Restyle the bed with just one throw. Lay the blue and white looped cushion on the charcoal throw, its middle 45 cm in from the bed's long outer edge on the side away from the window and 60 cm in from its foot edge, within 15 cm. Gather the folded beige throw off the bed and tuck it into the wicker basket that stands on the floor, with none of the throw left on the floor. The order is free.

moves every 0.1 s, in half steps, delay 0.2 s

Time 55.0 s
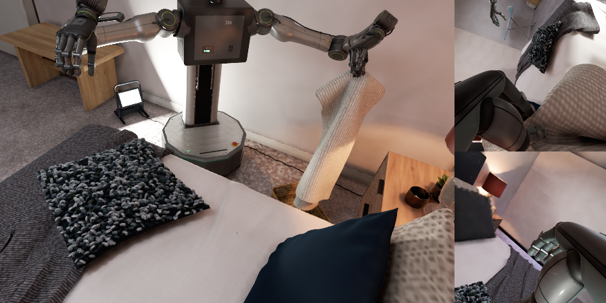C541 R401619469501589454492454411081t518506648i525605649m505605649r486606645l468605630e357638566 L656641556507585447595511530008t524463649i524436650m506438651r486446643l467394630e666651650

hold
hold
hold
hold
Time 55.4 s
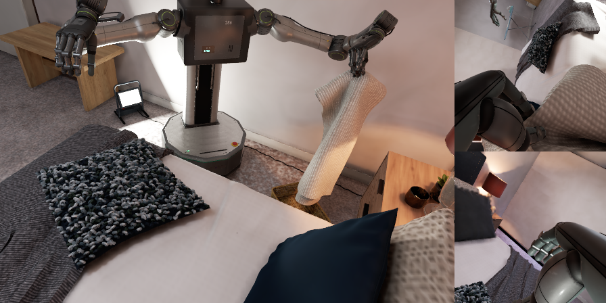C541 R401619469501589454492454411081t518506648i525605649m505605649r486606645l468605630e357638566 L656641556507585447595511530008t524463649i524435650m506438651r486446643l467394630e666651650

L497496504500498500500
L495496505
L491500507500496500500
L486502510500496502500
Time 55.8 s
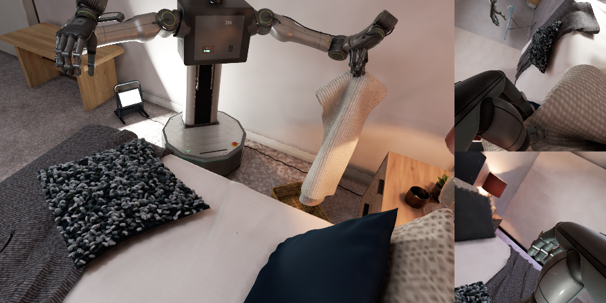C541 R401619469501589454492454411081t518506648i525605649m505605649r486606645l468605630e357638566 L656641556507585447595511531008t524463649i524435650m506438651r486446643l467394630e666651650

L482504512502494502500
L478506515501494504500
L476506515503492505500
L474508514503492507500
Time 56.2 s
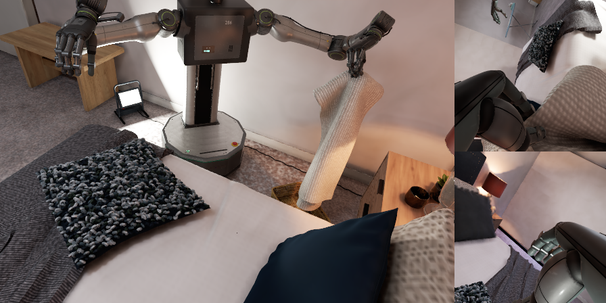C541 R401619469501589454492454411081t518506648i525605649m505605649r486606645l468605630e356638566 L654643557508585448594512533008t524463649i524436650m506438651r486446643l467394630e666651651

L474508514503492505500
L476508515503492505500
L475508517503492505500
L475508517501492506500
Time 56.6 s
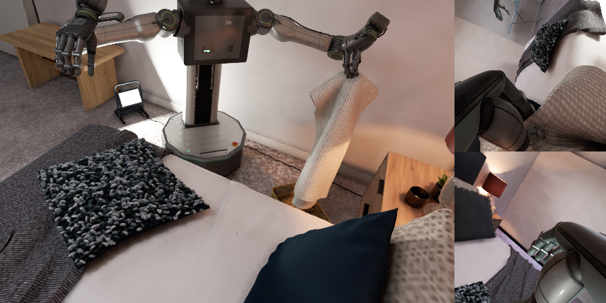C541 R401619469501589454492454411081t518506648i525605649m505605649r486606645l468605630e356638566 L650645559507587450592514537008t524463649i524436650m506438651r486446643l467394630e667653655

L473508516501492506500
L476508515503492507500
L476508515503492507500
L476508513503492505500
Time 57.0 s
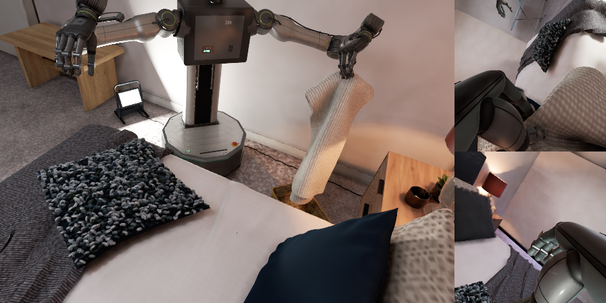C541 R401619469501589454492454411081t518506648i525605649m505605649r486606645l468605630e357638566 L646647561507587452590516542008t524463649i524435650m506438651r486446643l467394630e668654659

L478506513503492505500
L480504513501494504500
L484502512501494504500
L489502508500494502500
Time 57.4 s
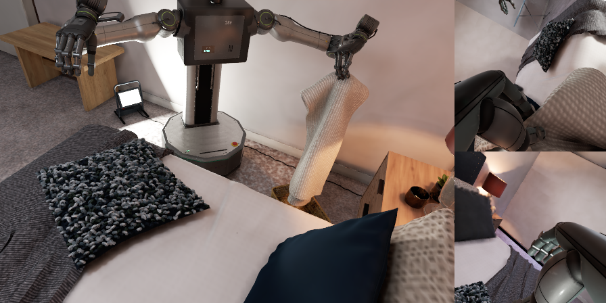C541 R401619469501589454492454411081t518506648i525605649m505605649r486606645l468605630e357638566 L642649562507589454587517546008t523463649i524436650m506438651r486446643l467394630e668655661

hold
hold
hold
hold
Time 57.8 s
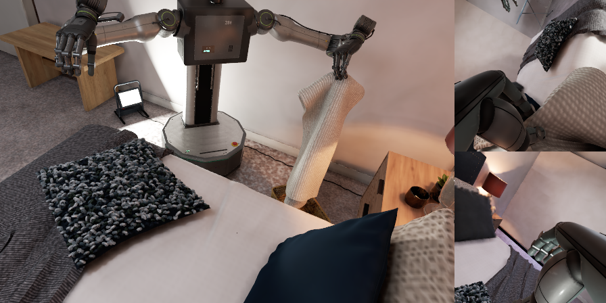C541 R401619469501589454492454411081t518506648i525605649m505605649r486606645l468605630e357638566 L641650563507589455586518548008t523463649i524436650m506438651r486446643l467394630e668655664

hold
hold
L497494506
hold
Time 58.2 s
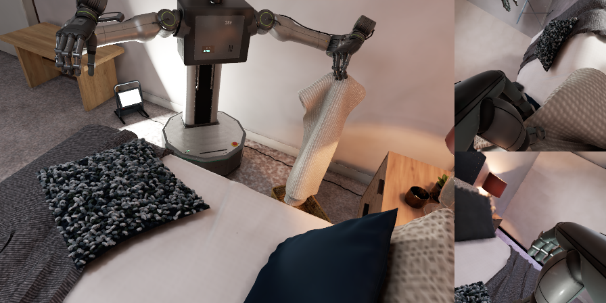C541 R401619469501589454492454411081t518506648i525605649m505605649r486606645l468605630e357638566 L641650563507589455586518548008t523463649i524436650m506438651r486446643l467394630e668655664

hold
hold
hold
hold
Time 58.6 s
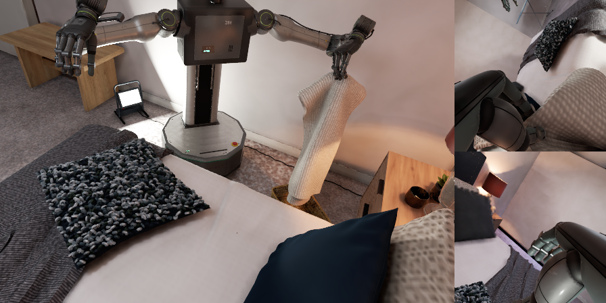C541 R401619469501589454492454411081t518506648i525605649m505605649r486606645l468605630e357638566 L641650564507589455586518548008t523463649i524436650m506438651r486446643l467394630e668655664

hold
R499502504 L499500504
R499512504e507522493 L499508504e497518490
R497524504e507534491 L499520504e497530490
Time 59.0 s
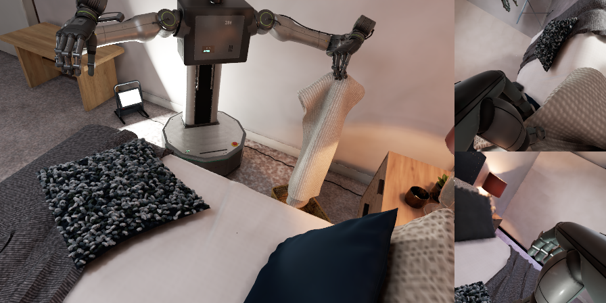C541 R401619469501589454492454411081t518506648i525605649m505605649r486606645l468605630e357638566 L641650564507589455586518548008t523463649i524436650m506438651r486446643l467394630e668655664

R498536502e507548491 L500532502e497542490
R498546502e507556493 L498542502e497552490
R500558502e505564495 L498554502e497560493
R499568504e502570498 L497566504e499568496
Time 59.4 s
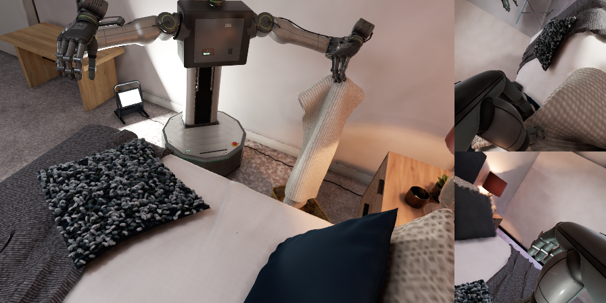C541 R401623469501589454492454411081t518506648i525605649m505605649r486606645l468605630e357641566 L641654564507589455586518548008t523463649i524436650m506438651r486446643l467394630e668658664

R499568504e502570498 L499566504e499568496
R497568504e503570496 L499564504e499568496
R498562502e505568495 L499556504e499564494
R498558502e505568493 L499554504e499562492
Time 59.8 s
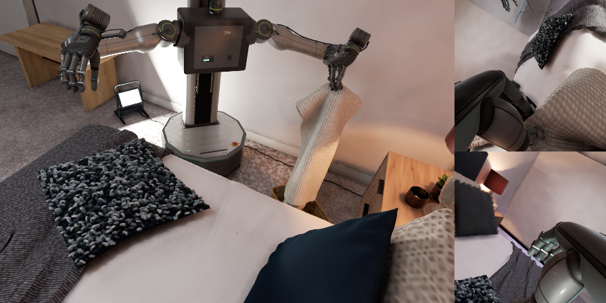C541 R401634469501589454492454411081t518506648i525605649m505605649r486606645l468605630e356651566 L641665564507589455586518548008t523463649i524436650m506438651r486446643l467394630e668668664

R498560502e505568495 L500556502e499564494
R499558504e505566493 L500554502e499562492
R499558504e505566495 L500554502e499564492
R499558504e505566493 L497554504e499562492
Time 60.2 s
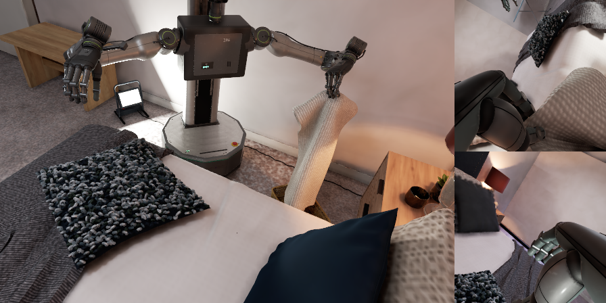C541 R401644469501589454492454411081t518506648i525605649m505605649r486606645l468605630e356661566 L641675564507589455586518548008t523463649i524436650m506438651r486446643l467394630e668678665

R498558502e505568493 L497556504e499564494
R498558502e507568493 L497556504e499564494
R498562502e505568495 L499558504e499564494
R500560502e505568495 L500556502e499564494
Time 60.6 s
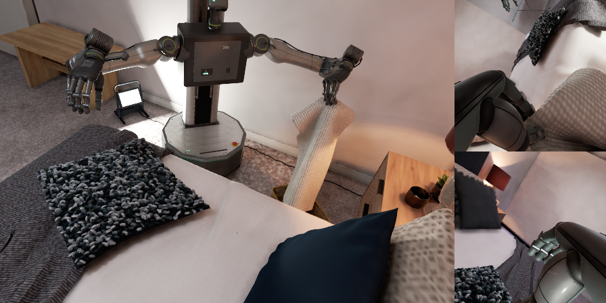C541 R401654469501589454492454411081t518506648i525605649m505605649r486606645l468605630e356670567 L641685564507589455586518548008t523463649i524436650m506438651r486446643l467394630e668688665

R499558504e505566495 L500554502e499562492
R499556504e505566493 L500552502e499562492
R499558504e505566495 L499556504e499562494
R498560502e505566495 L499556504e499562494
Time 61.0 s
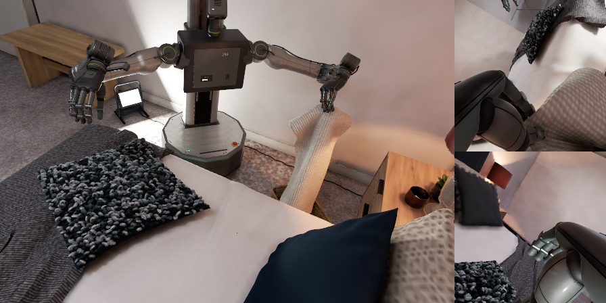C541 R401663469501589454492454411081t518506648i525605649m505605649r486606645l468605630e356680566 L641694564507589455586518548008t523463649i524436650m506438651r486446643l467394630e668697665

R498560502e505566495 L499556504e499562494
R498556502e505566493 L500554502e499562492
R500550502e507564491 L500548502e499560490
R500540502e510556489 L500538502e499552490
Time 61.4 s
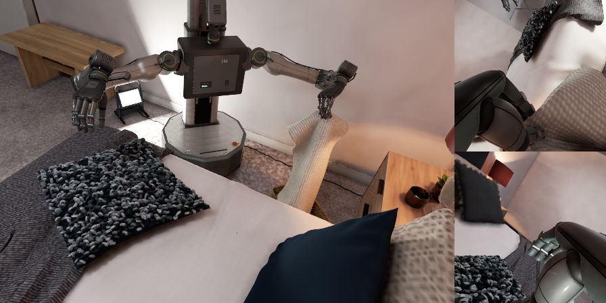C541 R401673469501589454492454411081t518506648i525605649m505605649r486606645l468605630e356690566 L641704564507589455586518548008t523463649i524436650m506438651r486446643l467394630e668707665

R500530502e507544491 L500526502e499540490
L499514504
hold
hold
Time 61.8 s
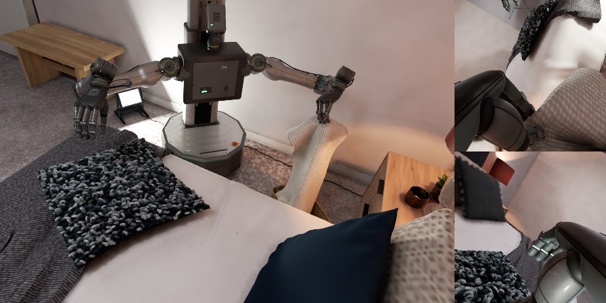C541 R401680469501589454492454411081t518506648i525605649m505605649r486606645l468605630e357698566 L641711563507589455586518548008t523463649i524436650m506438651r486446643l467394630e668715664

hold
hold
hold
L498496502
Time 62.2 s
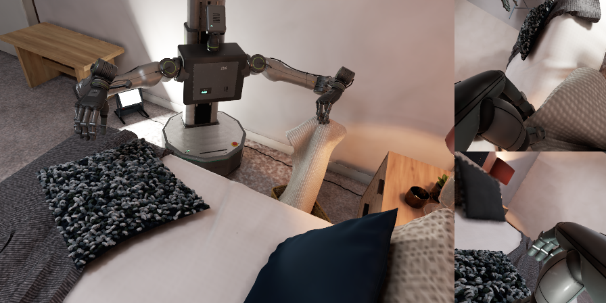C541 R401680469501589454492454411081t518506648i525605649m505605649r486606645l468605630e357699565 L641711564507589455586518548008t523463649i524436650m506438651r486446643l467394630e668716664

hold
hold
hold
hold
hold
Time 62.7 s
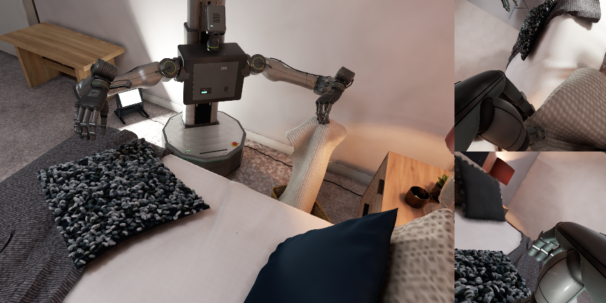C541 R401680469501589454492454411081t518506648i525605649m505605649r486606645l468605630e357700565 L641711564507589455586518548008t523463649i524436650m506438651r486446643l467394630e668716664

hold
hold
hold
hold
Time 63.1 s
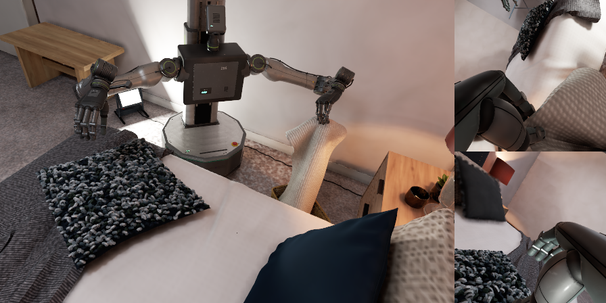C541 R401680469501589454492454411081t518506648i525605649m505605649r486606645l468605630e357700565 L641711564507589455586518548008t523463649i524436650m506438651r486446643l467394630e668716664

hold
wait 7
L504500501502504498500
L507506497505510497500
L511518492507518495500
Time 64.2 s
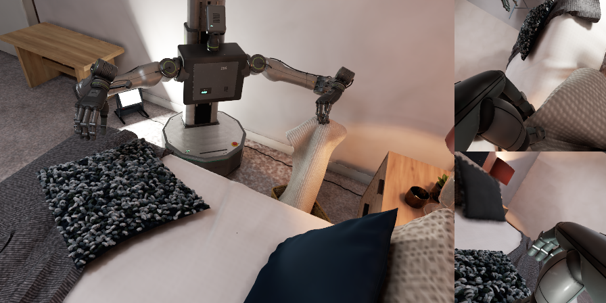C541 R401680469501589454492454411081t518506648i525605649m505605649r486606645l468605630e357700565 L641711564507589455586518548008t523463649i524436650m506438651r486446643l467394630e668716664

L518528488507522493500
L524538485508524489500
L529546482508526487500
L531550480508528485500
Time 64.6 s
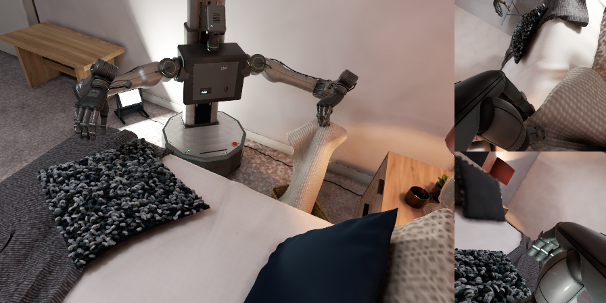C541 R401680469501589454492454411081t518506648i525605649m505605649r486606645l468605630e357700565 L643715562505590457590514541008t524463649i524436650m506438651r486446643l467394630e667719659

L531554478508530485500
L531556478508530485500
L531556478508530485500
L525560481508526485500
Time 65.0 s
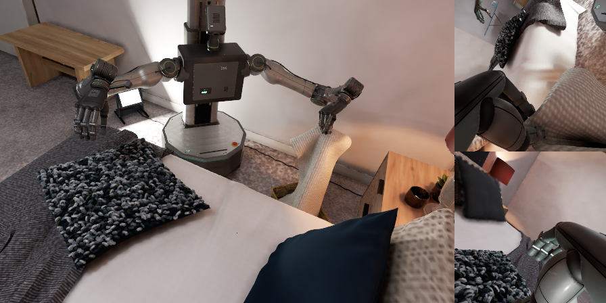C541 R401680469501589454492454411081t518506648i525605649m505605649r486606645l468605630e357700565 L648724559505592460596506527008t525463649i524436650m506438651r486446643l467394630e664724649

L517564482508524487500
L504574484508520489500
L494584487507518493500
L481594491507514495500
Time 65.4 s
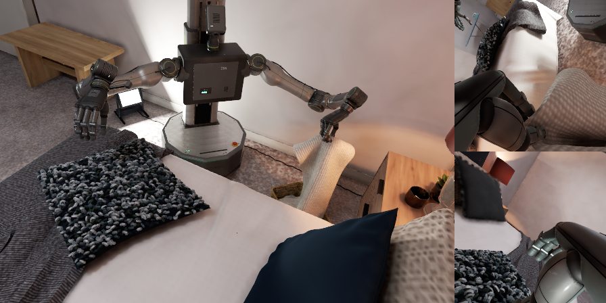C541 R401680469501589454492454411081t518506648i525605649m505605649r486606645l468605630e357699566 L652734555506593463599499512008t525463649i524436650m506439651r486446643l467394630e659729640

L473600494507512497500
L468604495504508499500
L468606495
L471608494502502500500
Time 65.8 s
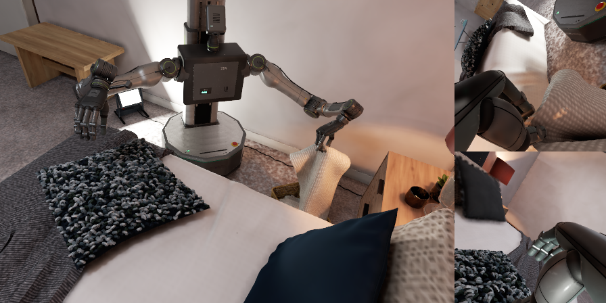C541 R401680469501589454492454411081t518506648i525605649m505605649r486606645l468605630e357699566 L649750554505594466600496504007t526463649i524436650m506439650r486446643l467394630e655737637

L473610494
L479610493500500500500
L483612493
L487612494498498500500
